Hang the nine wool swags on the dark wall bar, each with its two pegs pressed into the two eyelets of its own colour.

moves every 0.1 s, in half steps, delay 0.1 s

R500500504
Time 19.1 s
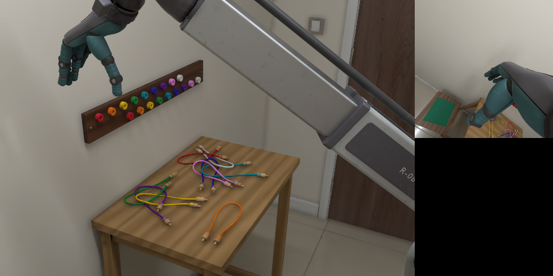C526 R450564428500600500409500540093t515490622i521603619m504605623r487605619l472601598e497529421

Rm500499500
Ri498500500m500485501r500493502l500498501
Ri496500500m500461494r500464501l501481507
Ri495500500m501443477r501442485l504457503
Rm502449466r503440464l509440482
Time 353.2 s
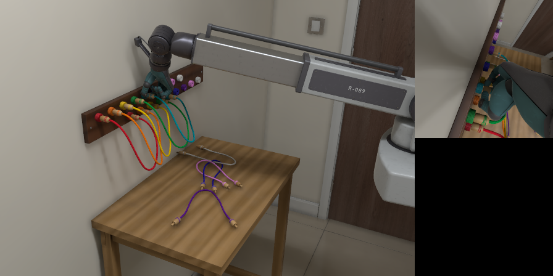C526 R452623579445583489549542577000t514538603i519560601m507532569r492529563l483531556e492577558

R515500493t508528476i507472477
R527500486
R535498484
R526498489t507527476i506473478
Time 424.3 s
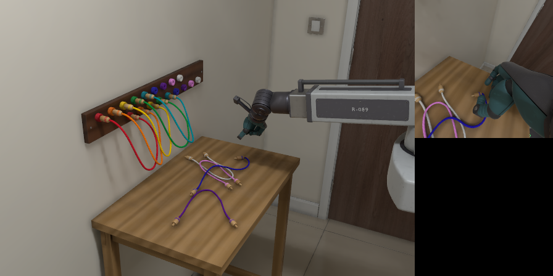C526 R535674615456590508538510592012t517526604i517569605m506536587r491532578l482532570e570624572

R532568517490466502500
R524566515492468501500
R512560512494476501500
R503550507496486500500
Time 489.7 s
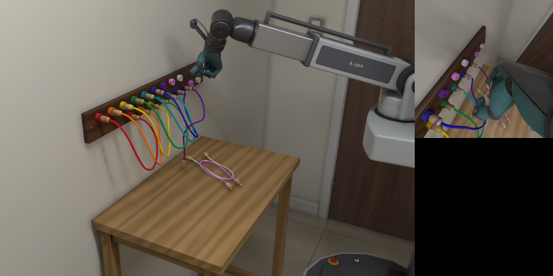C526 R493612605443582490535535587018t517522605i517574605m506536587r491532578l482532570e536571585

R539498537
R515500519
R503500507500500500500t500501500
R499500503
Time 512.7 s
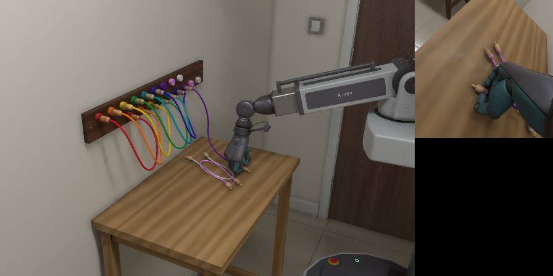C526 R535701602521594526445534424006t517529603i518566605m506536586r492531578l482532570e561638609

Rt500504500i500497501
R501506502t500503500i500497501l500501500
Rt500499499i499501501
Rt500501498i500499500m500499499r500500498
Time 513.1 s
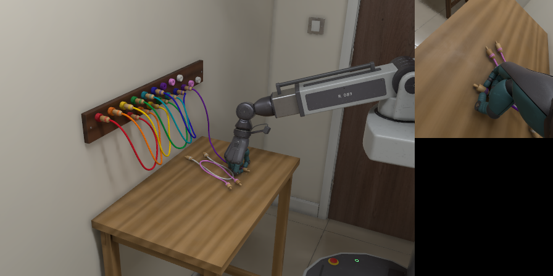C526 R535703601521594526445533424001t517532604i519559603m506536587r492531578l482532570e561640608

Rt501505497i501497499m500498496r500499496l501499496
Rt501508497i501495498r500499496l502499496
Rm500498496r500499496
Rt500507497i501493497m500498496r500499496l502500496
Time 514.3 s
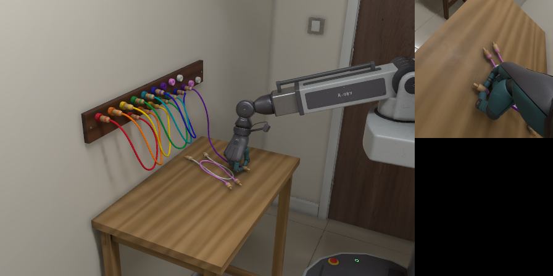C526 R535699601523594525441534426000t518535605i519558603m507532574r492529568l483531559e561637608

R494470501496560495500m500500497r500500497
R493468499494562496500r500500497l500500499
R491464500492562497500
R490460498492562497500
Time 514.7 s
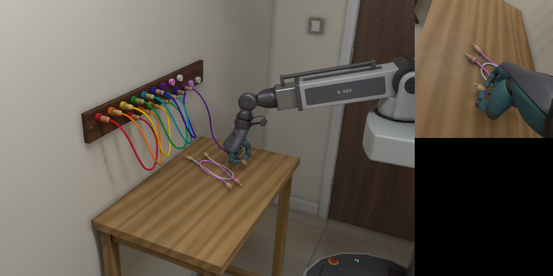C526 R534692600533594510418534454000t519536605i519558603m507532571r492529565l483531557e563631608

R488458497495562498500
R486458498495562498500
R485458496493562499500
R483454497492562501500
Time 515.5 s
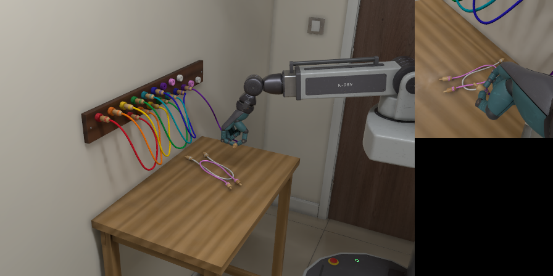C526 R528674597524592471412534533000t519536605i519558603m507532571r492529564l483531556e567617603

R473448493495562502500
R470446492495562504500
R466444493494560507500
R466444493494560507500
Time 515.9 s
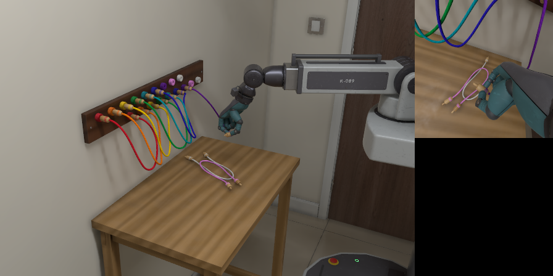C526 R522663595506591460434534567000t519536605i519558603m507532571r492529564l483531556e565608597

R462444493496560506500
R456442494496560506500
R452440495496560506500
R448440497499560507500
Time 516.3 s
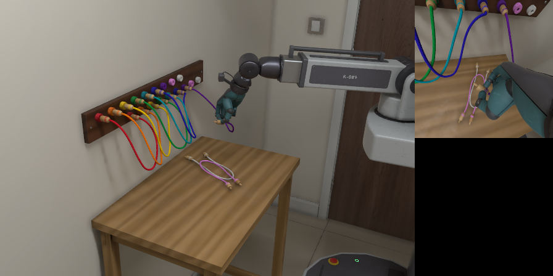C526 R513650593484590459466534588000t519536605i519558603m507532571r492529564l483531556e559599590

R440438498499558507500
R433438502499556507500
R425442505499554507500
R422446511501552506500
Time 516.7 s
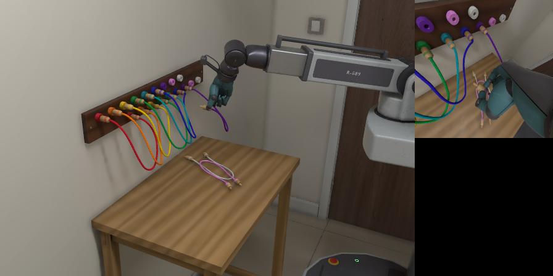C526 R501637592464588470504534594000t519536605i519558603m507532571r492529564l483531556e546589583

R420454516502546505500
R421464520502538505500
R431476522500530504500
R443486523500522504500t502528475i507474476m500500499
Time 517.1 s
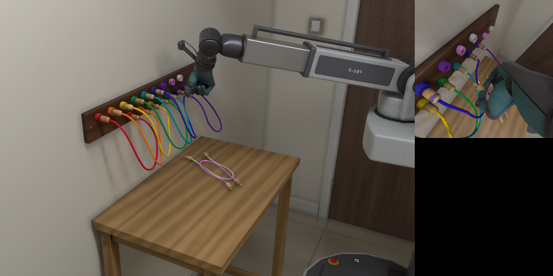C526 R484627595453587485534534588000t519536605i519558603m507532571r492529564l483531556e526581580

R457494521501512502500
R470498516
R485498511
hold
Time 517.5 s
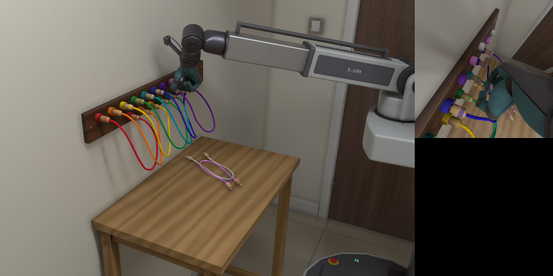C526 R474625599451586490542534584000t518536605i519558604m507533570r492529564l483531556e514579581

hold
hold
hold
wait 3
R492498506498492496500
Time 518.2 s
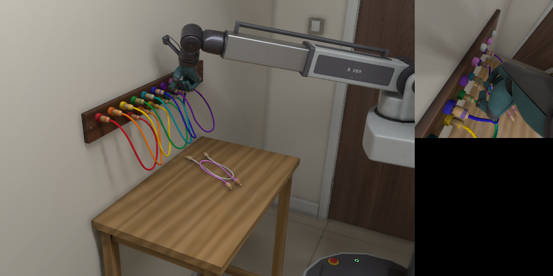C526 R473625599450586490542534584000t518536605i519558604m507533570r492529564l483531556e514579582

R484496509497486493500
R484496509498488495500
R488498508
R490498507
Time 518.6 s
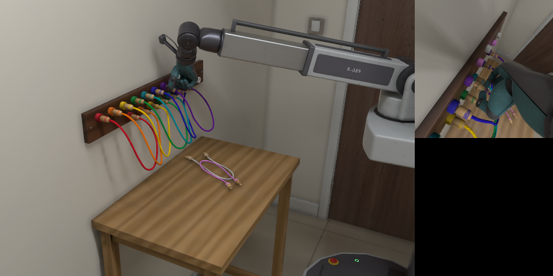C526 R471625600454588486538534586000t518536605i519558604m507533570r492529564l483531556e511578584

R490500507
R492500506
R492500506
hold
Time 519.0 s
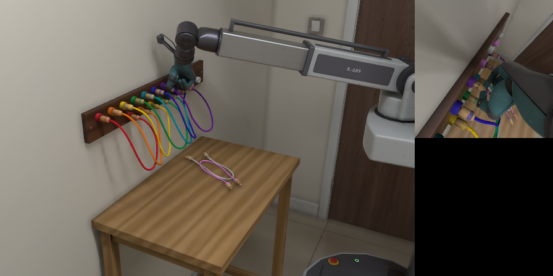C526 R470624601454588486537534586000t517537605i519559604m507533570r492529564l483531556e510578584

hold
R494500505
hold
hold
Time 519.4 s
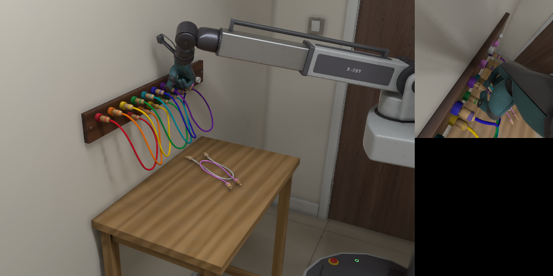C526 R470624601454588486537534586000t516537605i519559604m507533570r492529564l483531556e510578585

hold
hold
R490502507497500499500t505528474i507472472
R487504510t506529473i508472471
R488502512499500498500
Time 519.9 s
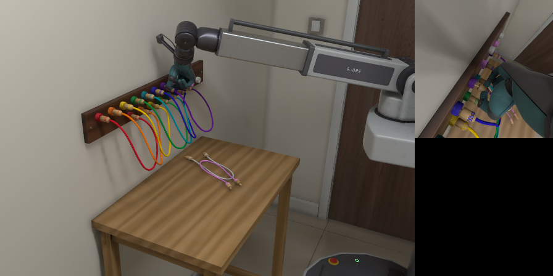C526 R469625602454588485538535586000t514537604i519559603m507533570r492529564l483531556e509578585

R491498510
R492494506i508471471
R491492504
R490494502
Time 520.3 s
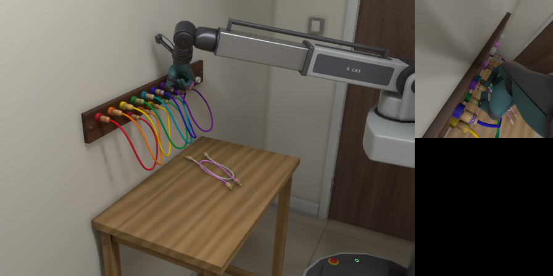C526 R469625602455588485538534586000t514538604i519560603m507533570r492529564l483531556e508578586

R489498500
R491500504
R492500506
R493498508
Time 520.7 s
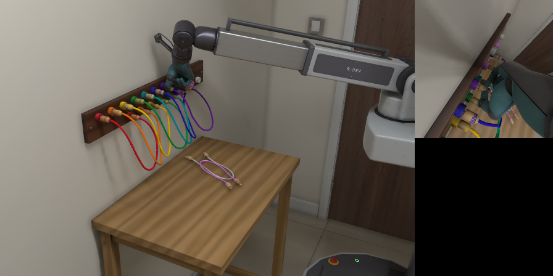C526 R468624602455588485538534586000t514538604i519560603m507533570r492529564l483531556e508578586

hold
hold
hold
hold
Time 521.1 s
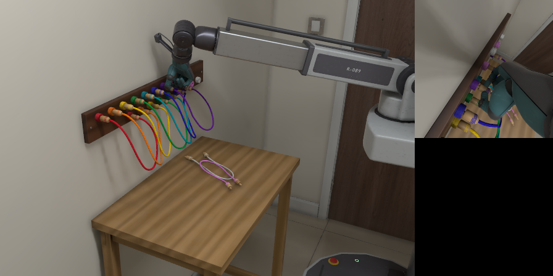C526 R468624602455588485538534586000t514538604i519560603m507533570r492529564l483531556e508577586

hold
hold
R486498508
R481496511
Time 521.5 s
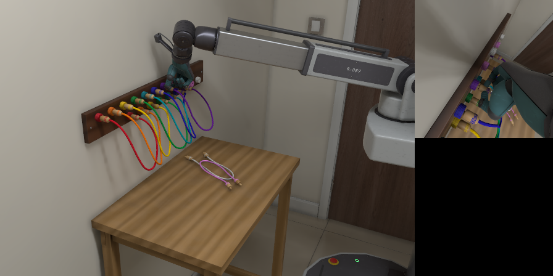C526 R468624602455588485538534586000t514538604i519560603m507533570r492529564l483531556e508577586

R482496513
R481498511
Ri508471473
hold
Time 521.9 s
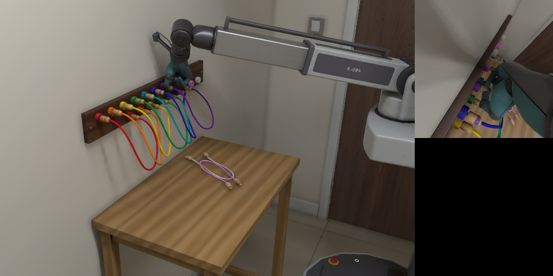C526 R467623603455588485538534586000t512538604i519560603m507533570r492529564l483531556e506577587

hold
R497500503
R504502500
R506502499
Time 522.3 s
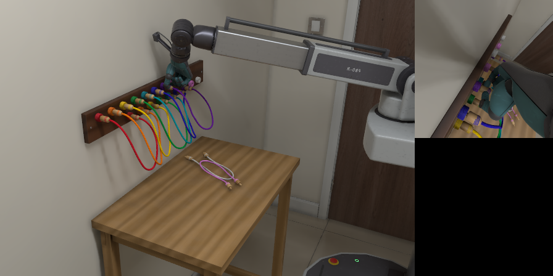C526 R467624603455588485538534586000t513538604i519560603m507532570r492529564l483531556e507577586

R504500500
hold
hold
hold
Rt506521485i505478484
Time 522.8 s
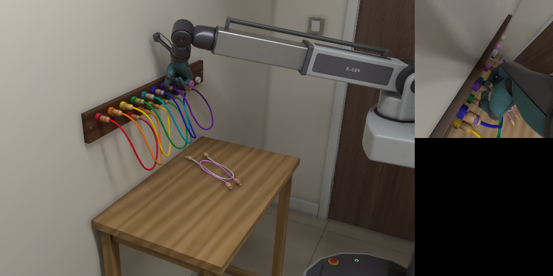C526 R467624603455588485538534586000t514538604i519560603m507532570r492529564l483531556e507577586

R501500502t501506497i501494497r500500499
Rt500499500i500501500r500499500
R504498500r499500500
R525492491t500499499i500501500r500501500
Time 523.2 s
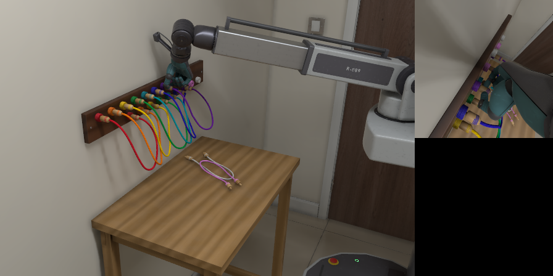C526 R467623603455588485538534586000t514536605i519561603m507532570r492528565l483531556e507577586

R552488479500498500500i500501500r500501500
R578492469500492500500t499496501i499503500
R596504464500486500500t501492501i499507501m500501507r500500503l500500505
R602524463500478500500t502491501i499507501m500502509r499501506
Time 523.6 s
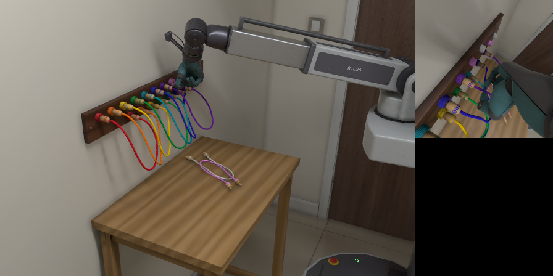C526 R479622597455588483534534587000t514534605i518564603m507532570r492529565l483531557e517576583

R602542468503470501500t503494501i499504501m500500508l499501509
R595556473503460501500t502497499m500502510l500500505
R587562479503454501500i500500501m500501503r500501503l500500503
R574566484504448500500t501500499m500501503r500501503l500501502
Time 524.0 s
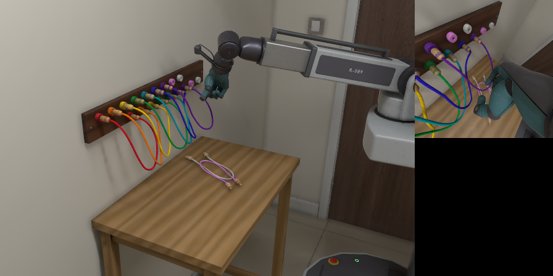C526 R500632590459588475512533594010t517526605i517569605m507534582r492530572l482531564e542584579

R565564488504444500500m500501503r500501503l500501502
R557562490502442499500r500501503l500501502
R550558493502442499500m499502503l500501502
R541556495500442491500r500500503l500501504
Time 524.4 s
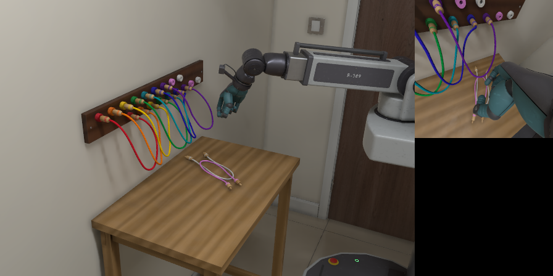C526 R514645587472588463473530592011t517526604i518569605m507535585r492531576l482532567e562596582

R538554496500442480500l500500504
R534552498497440477500
R532552499492436482500
R528552499489432490500
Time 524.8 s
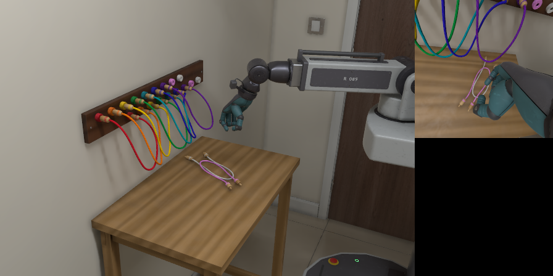C526 R523657585500590456441536572011t517526604i518569605m506536586r492531578l482532570e568603589

R524550500485432496500
R522550501485432505500
R522552501483432512500
R520552500484434518500
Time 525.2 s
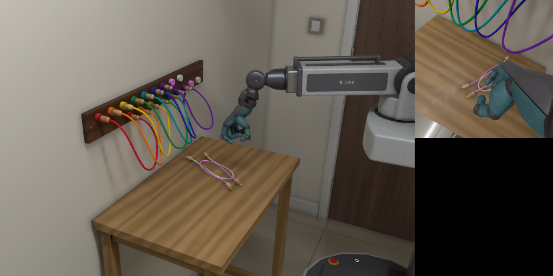C526 R529668584523585453415541532011t517526604i518569605m506536586r492531579l482532571e568612599

R518554501488438523500
R514554502493444527500
R512556503497448528500
R506558504497450523500
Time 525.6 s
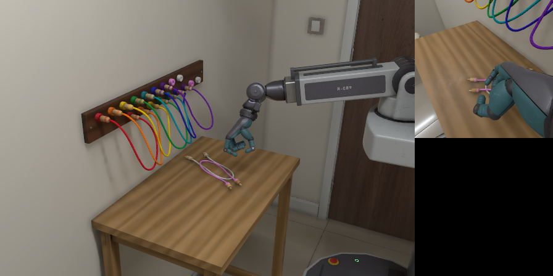C526 R533679584528586458404526490011t517526604i518569605m506536586r492531579l482532571e570624607

R498560505498450514500
R484556509498456505500
R476546511498468501500
R482526508498482501500
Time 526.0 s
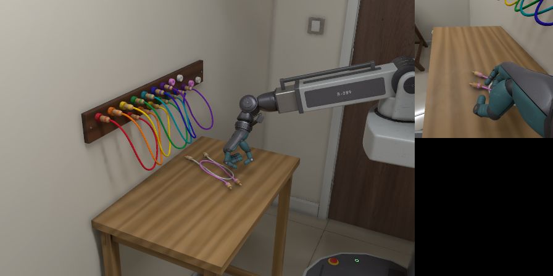C526 R531692585534588467412517456011t517526604i518569605m506536586r492531579l482532571e561638613

R494510505
hold
hold
R496506482504496500500t500502500i500498500
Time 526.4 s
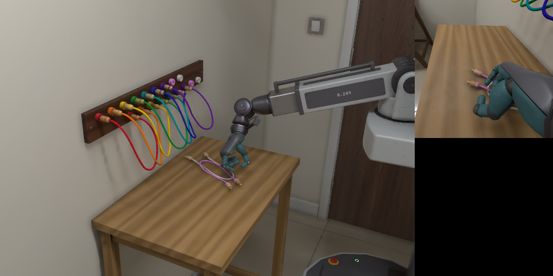C526 R530694586534588468413517453011t517526604i518569605m506536586r492531579l482532571e560640613

R493514464508490503500t500504499i500496499r500500499l501500500
R493526459508488503500t500501500i500499500
R495534469506488504500t500503499i500496498
R497534484t500499500i500501500
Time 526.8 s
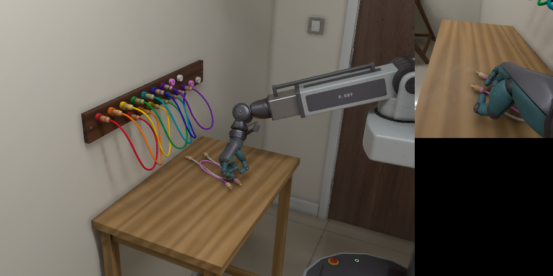C526 R529699579535591475417518448008t517529604i518567605m506536586r492531578l482532570e557643606

R499530494t500499500i500499500
R500518500500500500500t500502500i500496500
R498510501t500504500
R499506503i500496500
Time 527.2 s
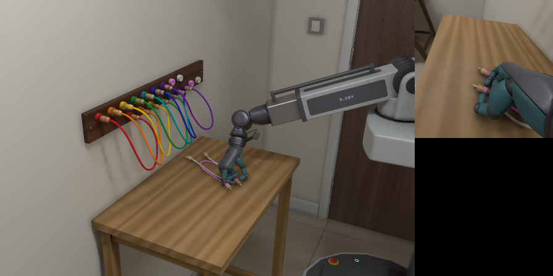C526 R529703577534591476417517447004t517531604i518562604m506536586r492531578l482532570e557646605

Rt500504500i500496500
R502504504i500496500
Rt500501499i500498500
Rt501508496i501493496m501499497r500499496l501500498
